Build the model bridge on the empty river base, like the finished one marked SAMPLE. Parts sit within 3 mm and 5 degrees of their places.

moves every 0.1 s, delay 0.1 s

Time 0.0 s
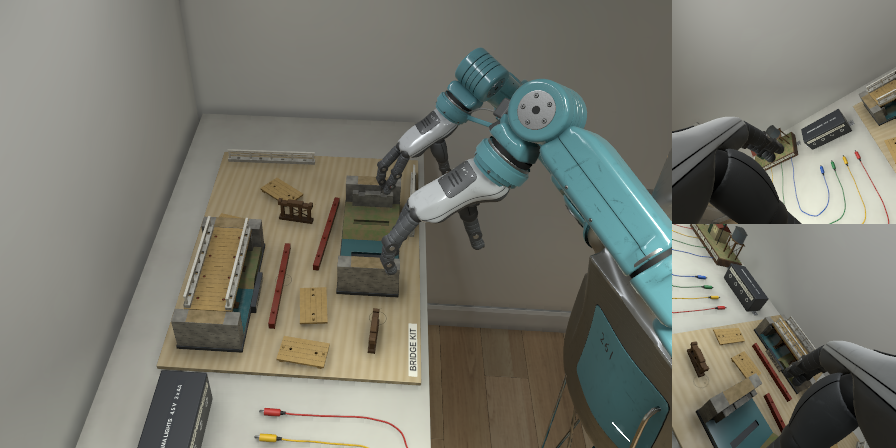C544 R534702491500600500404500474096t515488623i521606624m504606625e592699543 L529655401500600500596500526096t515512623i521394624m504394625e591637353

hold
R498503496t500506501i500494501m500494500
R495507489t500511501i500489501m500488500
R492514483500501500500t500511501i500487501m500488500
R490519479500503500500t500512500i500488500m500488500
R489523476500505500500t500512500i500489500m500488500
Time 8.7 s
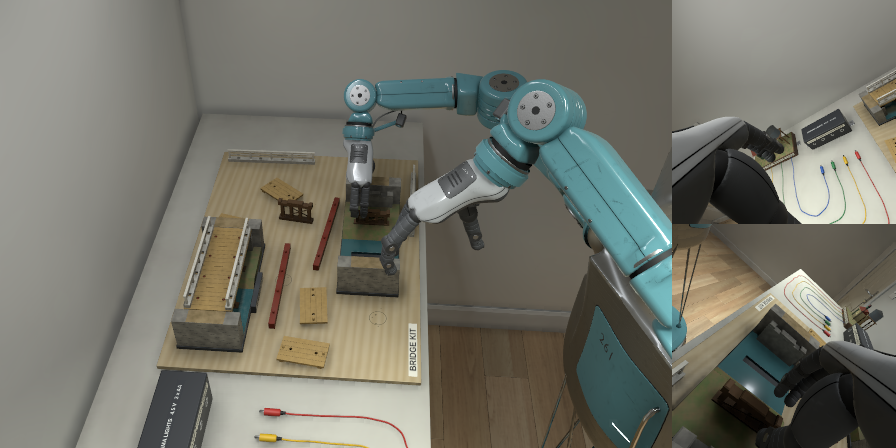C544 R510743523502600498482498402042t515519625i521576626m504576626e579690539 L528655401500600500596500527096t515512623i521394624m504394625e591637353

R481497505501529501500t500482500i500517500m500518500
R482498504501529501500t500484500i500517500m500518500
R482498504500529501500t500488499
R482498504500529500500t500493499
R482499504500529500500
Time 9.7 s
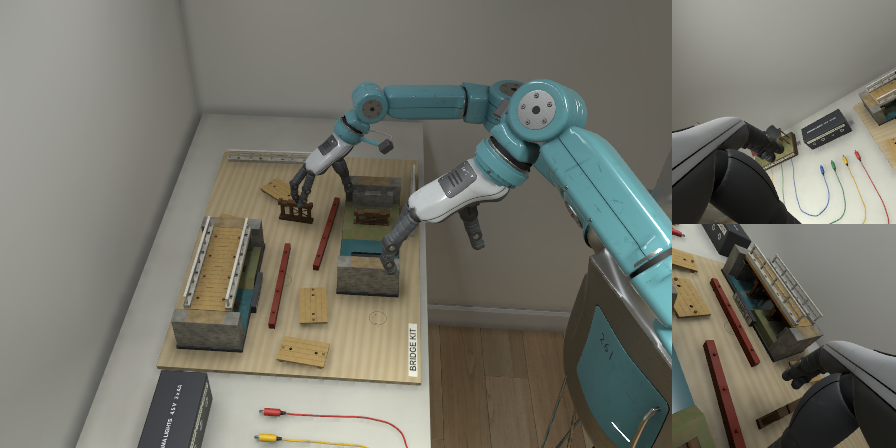C544 R490741527500600499405499468094t515492624i521601626m504601626e584697541 L529655401500600500596500526096t515512623i521394624m504394625e591637353

R482500504500528500500
R479500505500528500500
R476502505500526500500e476473488
R477504505500518500500e476479486
R482506504500508500500
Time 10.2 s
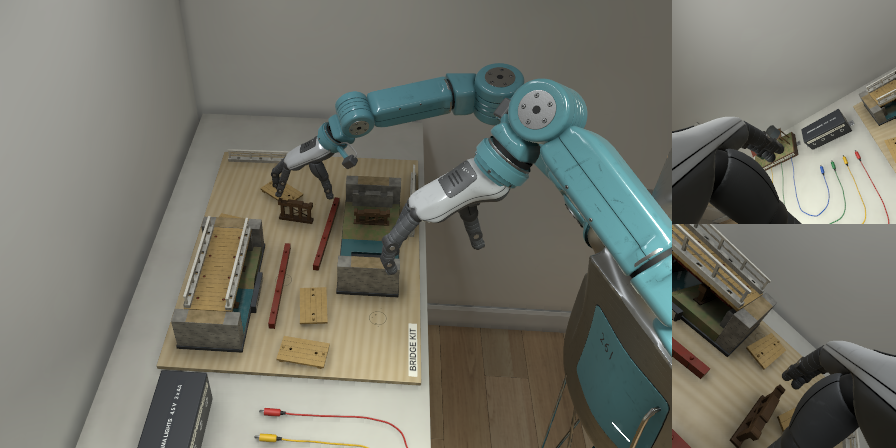C544 R479742529500600500401500516094t515492624i521601626m504601626e576686537 L529655401500600500596500526096t515512623i521394624m504394625e591637353

R489504502
hold
hold
hold
R500506500500501500500
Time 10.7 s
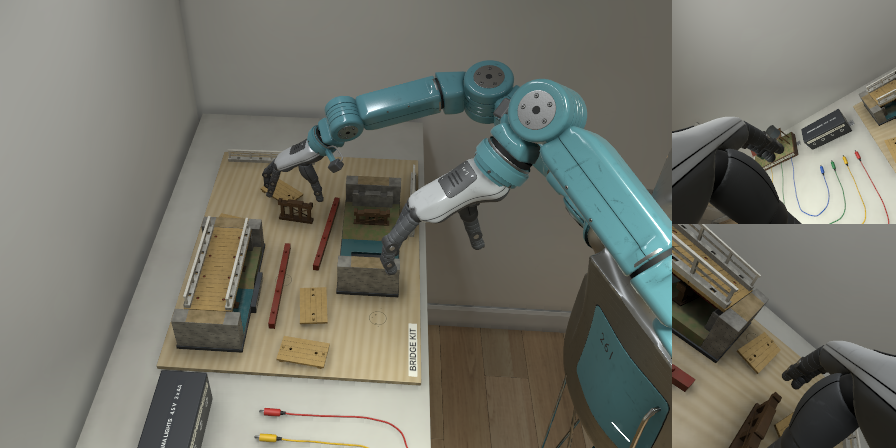C544 R475743530500600500402500519094t515492624i521601626m504601626e570682533 L529655401500600500596500526096t515512623i521394624m504394625e591637353

R500511500
R500514500
R500513500
R500509501
R500505500
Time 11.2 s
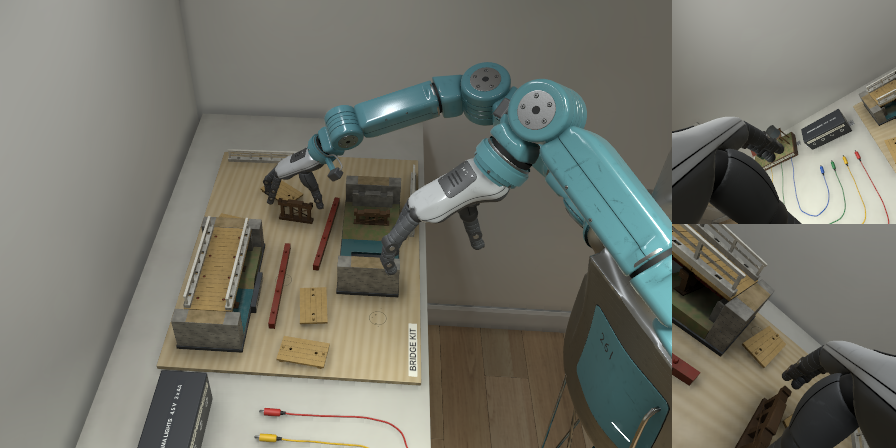C544 R475749530500600500402500520094t515492624i521601626m504601626e569683533 L529655401500600500596500526096t515512623i521394624m504394625e591637353

hold
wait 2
Rt500506501i500498500m500496500
hold
Rt500505500i500497499m500496499
Rt500503500i500497500m500496500
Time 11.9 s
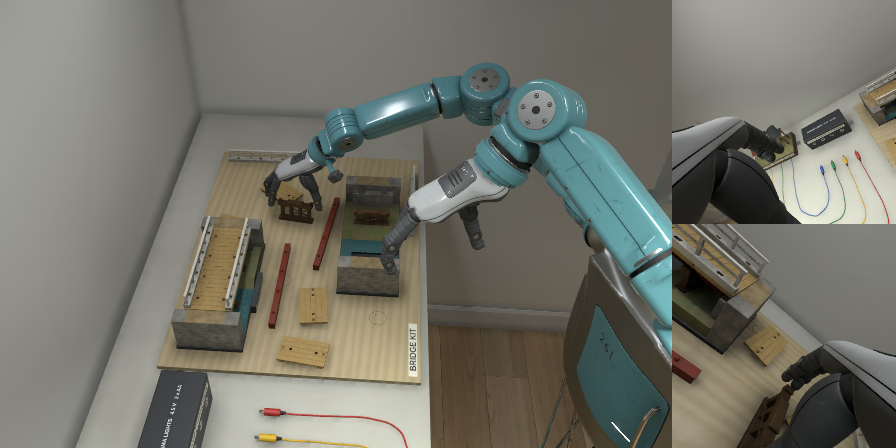C544 R475749530500600500402500520087t515496625i521599626m504598626e569683533 L529655401500600500596500526096t515512623i521394624m504394625e591637353

Rt500503500i500497500m500495500
Rt500504500i500496500m500495500
Rm500495500
Rt500503500i500497500m500495500
Rt500503500i500497500m500495500
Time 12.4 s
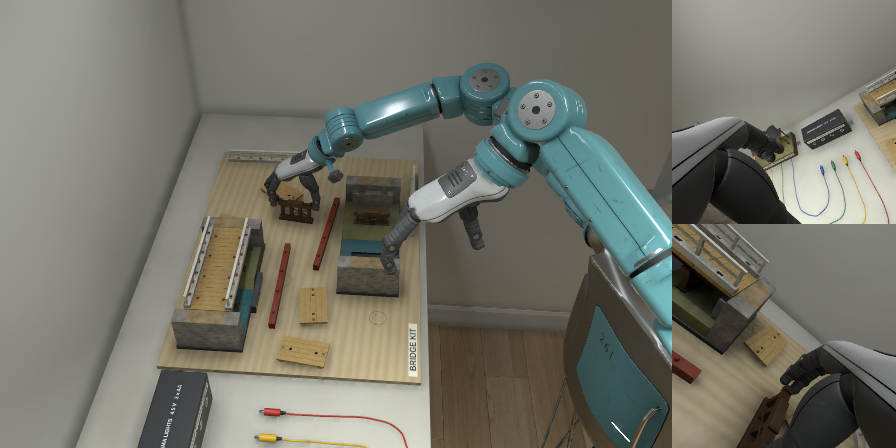C544 R475749530500600500402500520077t515501625i521594626m504592625e569683533 L529655401500600500596500526096t515512623i521394624m504394625e591637353

Rt500499500i500496500m500501500
Rm500501500
Ri500496500
Rt500503500i501500500m500499500
Rt500508500i500498500m500497500
Rt500511500i500495500m500496499
hold
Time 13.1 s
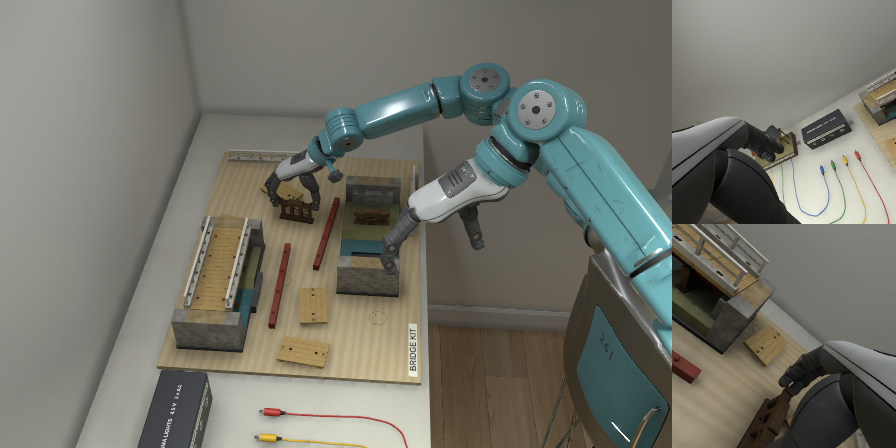C544 R475749530500600500402500520072t516503625i521589626m504591625e569683533 L529655401500600500596500526096t515512623i521394624m504394625e591637353

Rt499510500i500495500m501492499
Rt499510500i500496500m501490500
Rm501489500
Rt500510500
Rt500511500
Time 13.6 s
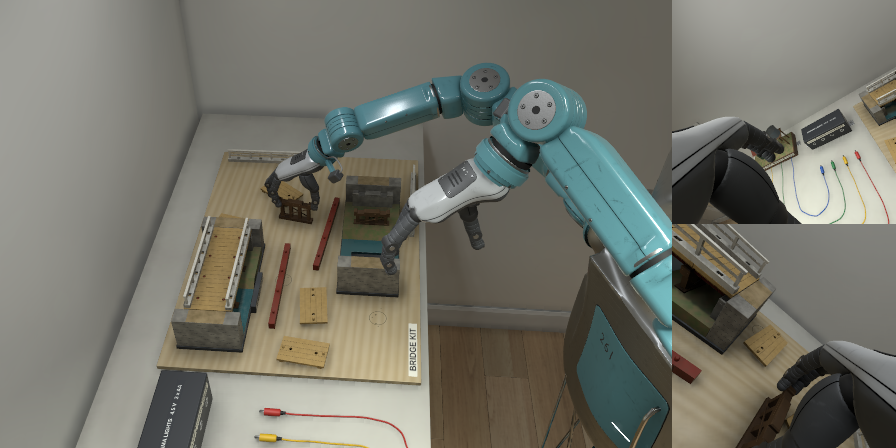C544 R475749530500600500402500520067t516505625i521582626m504591625e569683533 L529655401500600500596500526096t515512623i521394624m504394625e591637353

R501494499
R503483498
R511476491500499500500
R523475481500497499500
R534481473500495497500
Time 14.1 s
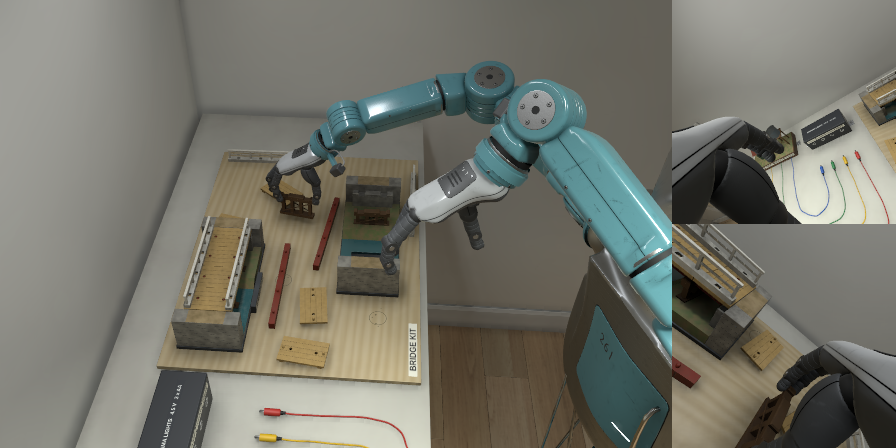C544 R477744528500600500402500520066t516505625i521582626m504591625e572683535 L528655401500600500596500526096t515512623i521394624m504394625e591637353

R540490469500493496500
R542498466500493496500
R542504465499493496500
R542507466499493496500e519532504
R541508467500493496500
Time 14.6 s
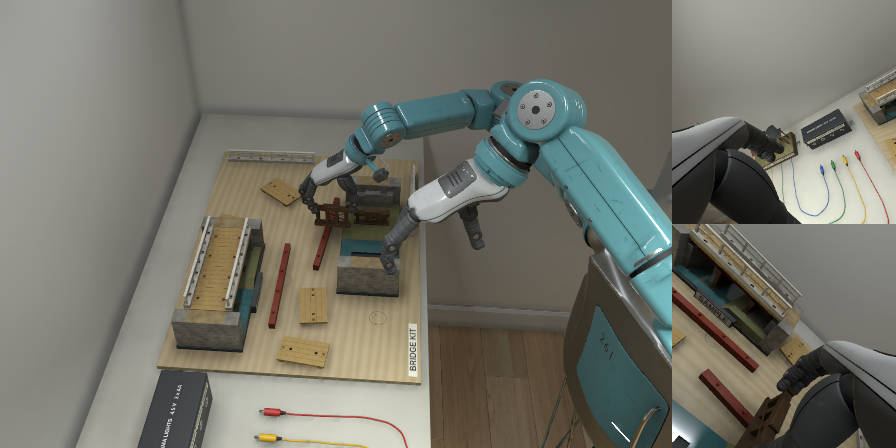C544 R495738514504600500401504510066t516505625i521582626m504591625e585699541 L529655401500600500596500526096t515512623i521394624m504394625e591637353

R535509472500495497500
R527509478
R517508486
R508504494t498511500i500501500
hold
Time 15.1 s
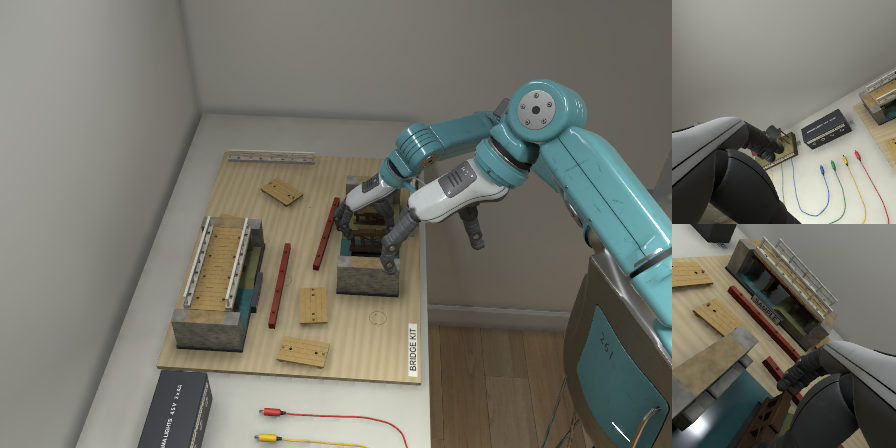C544 R514743500508600501400508502066t516505625i521582626m504591625e591710542 L529655401500600500596500526096t515512623i521394624m504394625e591637353

hold
hold
R500505500
R500509500501500500500
R499508500
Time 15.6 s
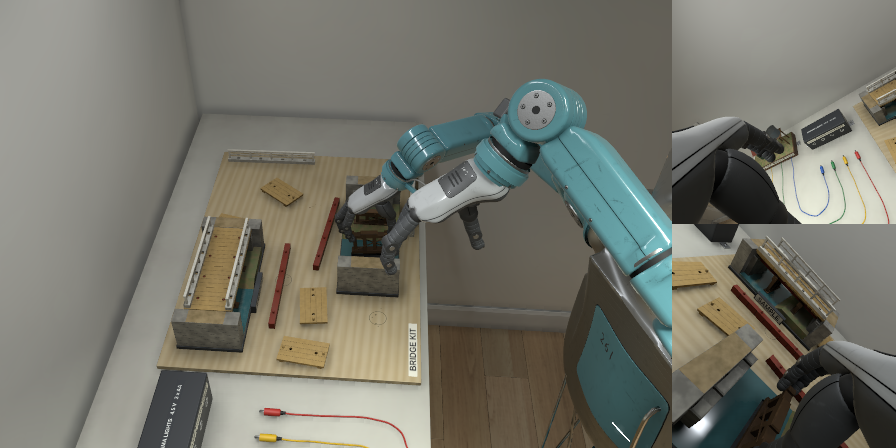C544 R514744499509600500400509502067t515505625i521583626m504591625e592710542 L529655401500600500596500526096t515512623i521394624m504394625e591637353

R498504500
R500503500500500503500
R503503499500500506500
R504503500501500507500
R503504500501500505500
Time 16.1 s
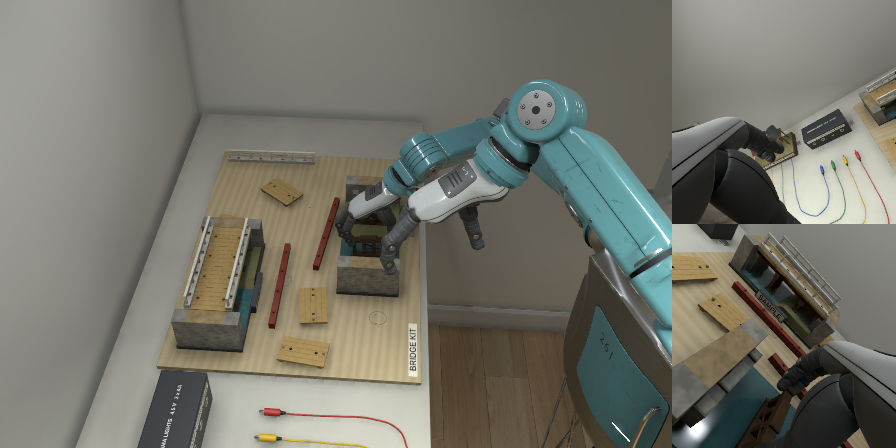C544 R514747499504600501400504502067t515505625i521583626m504591625e594713541 L529655401500600500596500526096t515512623i521394624m504394625e591637353

R502503500
hold
Rt500511500i500499500m500491499
hold
Rt500508500m500493500
Rt500503500i499500500m500497500
Rt500499500i500501500m501500500
Rt500498500i500502500m500501500
Rt500498500i500503500m500502500
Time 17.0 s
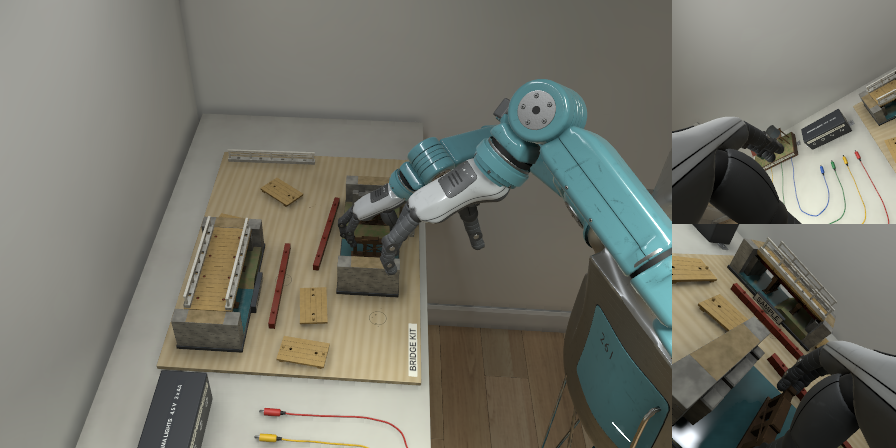C544 R515748499500600502400500502068t515505624i521582626m503592625e597716541 L529655401500600500596500526096t515512623i521394624m504394625e591637353

Rt500498500i500504500m500502500
Rt500495500i500508500m500505500
Rt500489500i500514500m500510500
Rt500491500i500514500m501508500
Rm501503500
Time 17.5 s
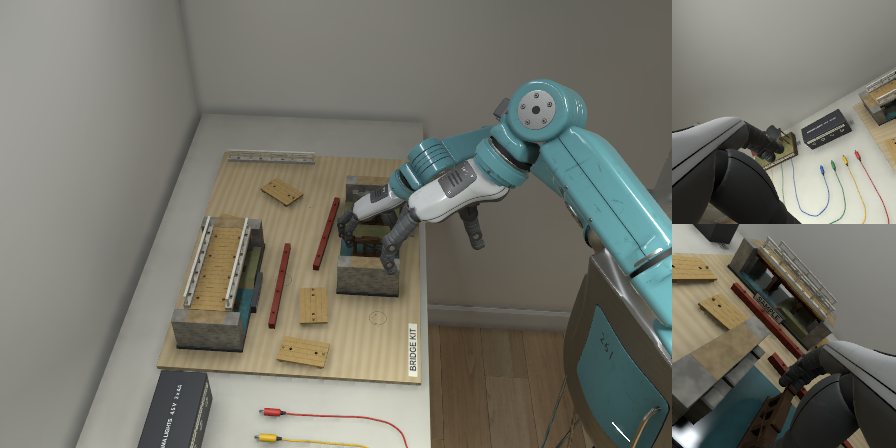C544 R515748499500600502400500502083t515497625i521593626m503599626e597716541 L529655401500600500596500526096t515512623i521394624m504394625e591637353

hold
hold
hold
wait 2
R498494499t500505500i500497500m500495500
R496488498t500510500i500492500m500490500
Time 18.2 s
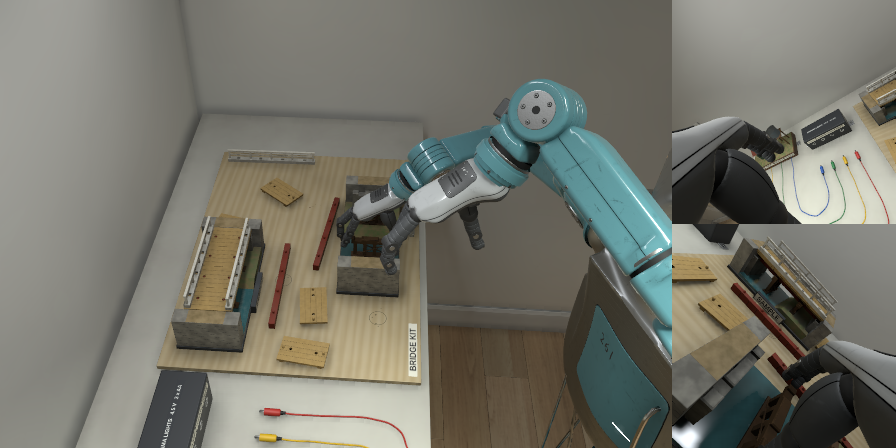C544 R515748499500600502400500502094t515493624i521601626m504602626e597716541 L529655401500600500596500526096t515512623i521394624m504394625e591637353

R491485497t500510500i500490500m500489500
R485487495t500510499i500491499m500488499
R479489492t500510500i500490500m500488500
R475491490500500501500t500511500i500490500m500488500
R473493490500500502500t500511500i500489500m500488500
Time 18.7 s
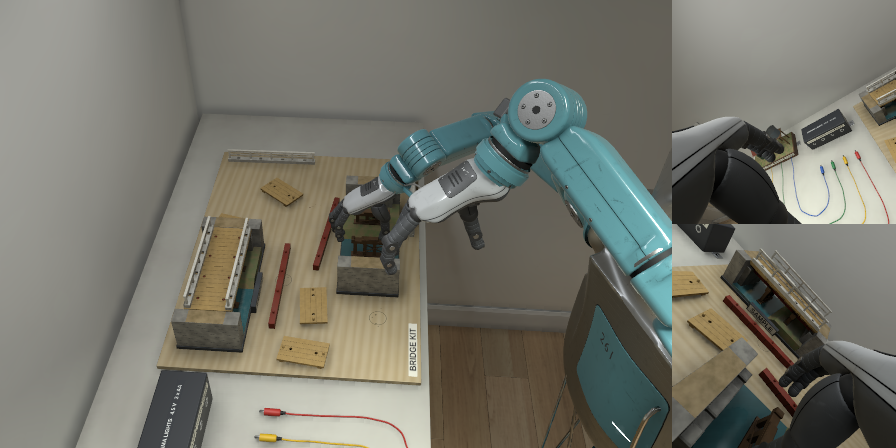C544 R509741497500600502400500502064t515507624i521587626m504585625e589706542 L529655401500600500596500527096t515512623i521394624m504394625e591637353

R473496489499501503500t500510500i500489500m500488500
R473498489499502505500t500509500i500488500m500488500
R473499489500502506500t500509500i500487500m500493500e479467489
R472500489500501506500t500510500i500493500m500495500e479474487
R472501489500501506500t500504500i500495500m500497500
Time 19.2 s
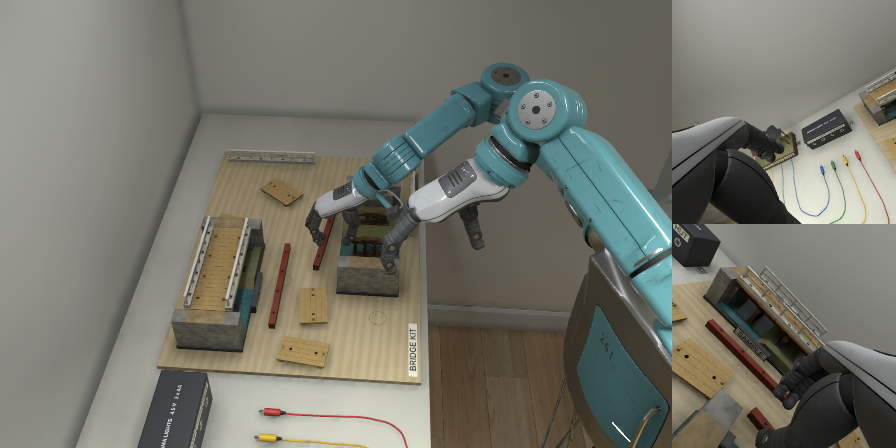C544 R494739491494600502400494504031t515522625i521569626m504568625e577685538 L529655401500600500596500526096t515512623i521394624m504394625e591637353

R473503490500502506500t500504500
R473504490499502506500t500504499i500495499m500498500
R474507489499502506500t500502500i500499500m500499500
R475510489500502506500
R478514491i500502500
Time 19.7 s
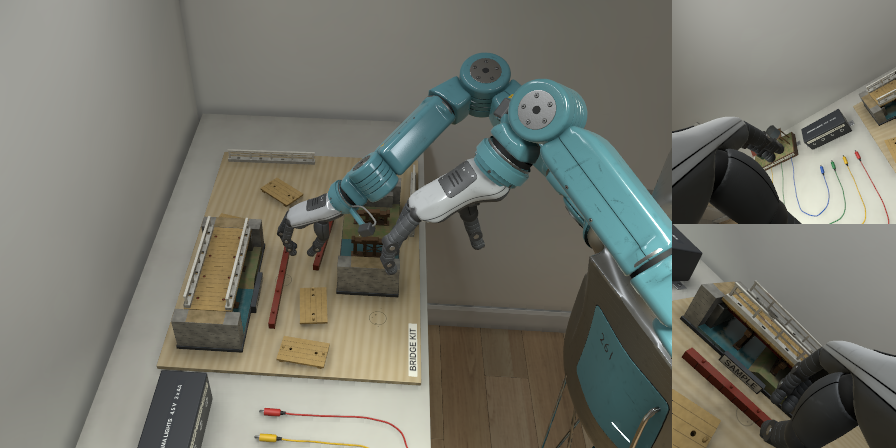C544 R480741485484599501402484508019t515530624i521563625m504564625e565675528 L529655401500600500596500526096t515512623i521394624m504394625e591637353

R481517493500500503500
R487518495500500502500
R492518497
R496515499
R498512500
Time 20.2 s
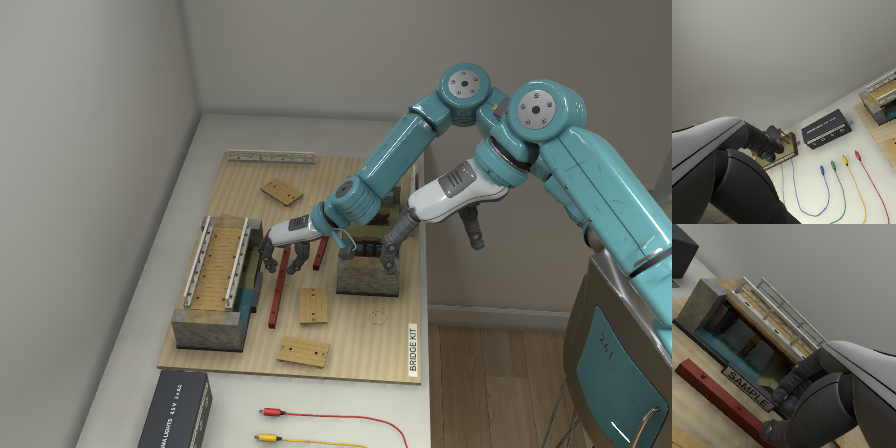C544 R471750482480598502402480509020t515529625i521564625m505564625e556676521 L529655401500600500596500526096t515512623i521394624m504394625e591637353

R500507500
hold
hold
hold
R500505500
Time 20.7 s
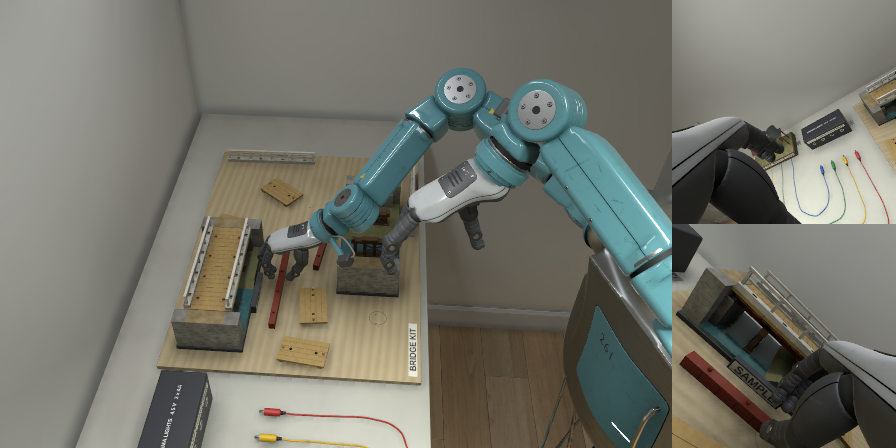C544 R470753482480598502402480509020t515529625i521565625m505564625e555678520 L529655401500600500596500526096t515512623i521394624m504394625e591637353

R499510500
R499513500
R500512500
R500509500
R500505500
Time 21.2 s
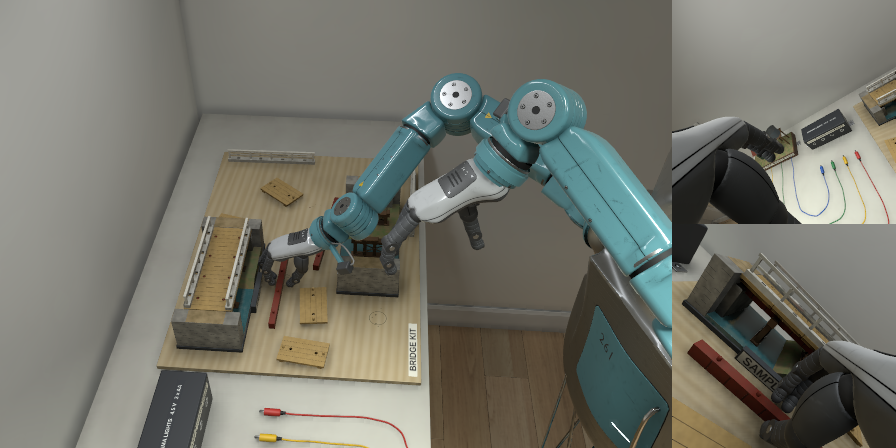C544 R470758482480598502402480509020t515529625i521565625m505564625e553680519 L529655401500600500596500526096t515512623i521394624m504394625e591637353

hold
hold
R500496501
R500490501
R500486500
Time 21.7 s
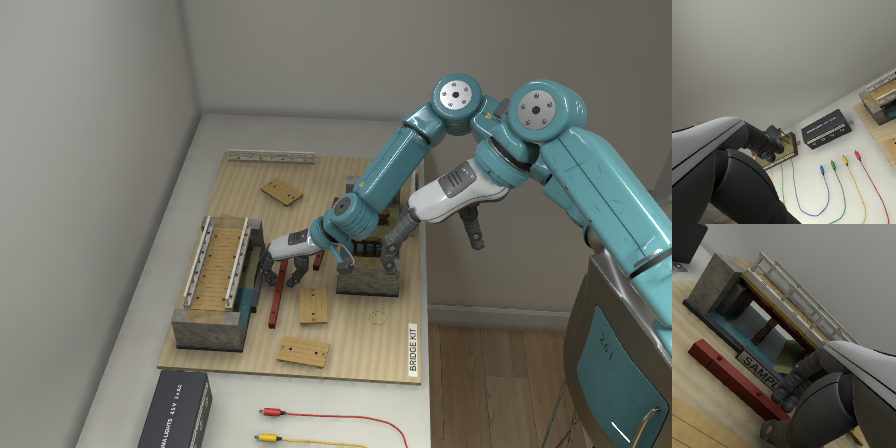C544 R470757482480598502402480509020t515529625i521565625m505564625e553680519 L528655401500600500596500526096t515512623i521394624m504394625e591637353

R500486500
R500492500
hold
R500500500
hold
R500501500
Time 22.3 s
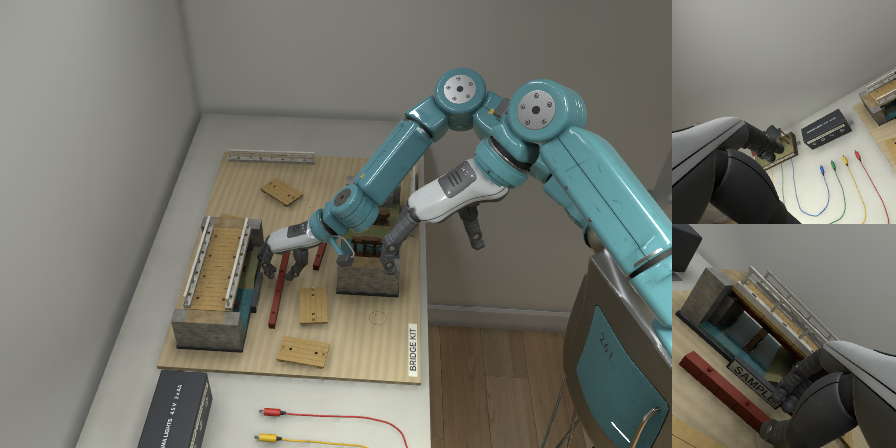C544 R470753482480598502402480509020t515529625i521565625m505564625e555678520 L529655401500600500596500526096t515512623i521394624m504394625e591637353

R500505500
R500510500
R500513500
R500512500
R500509500
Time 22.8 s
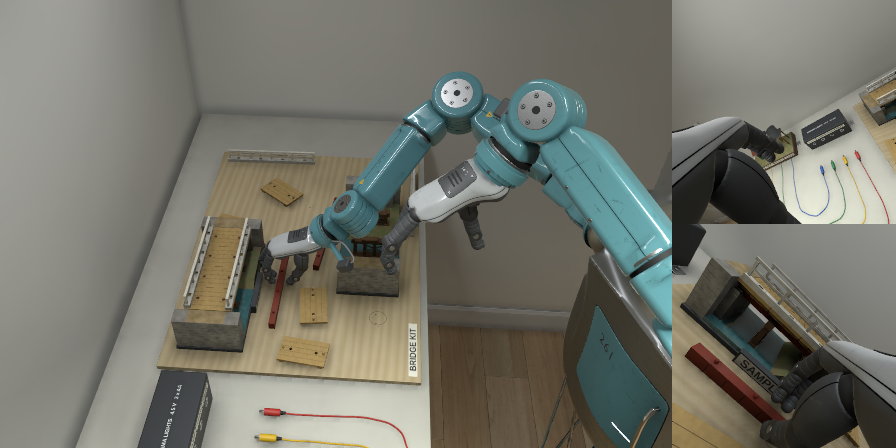C544 R470757482480598502402480509020t515529625i521565625m505564625e554679519 L529655401500600500596500526096t515512623i521394624m504394625e591637353

R499505500
R500503500
hold
hold
R500496500
R500490500
